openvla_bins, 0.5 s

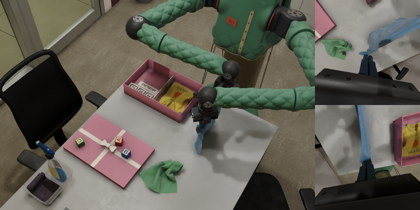R 326 -29 1724, -1 61 79, -83 -45 34, 2. L 206 95 1594, -1 61 79, 98 -14 12, 2. Base. Camera 2324, 1 -61 -79

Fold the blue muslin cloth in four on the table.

147 151 136 128 128 128 0 147 151 136 127 128 128 0 128 128 128
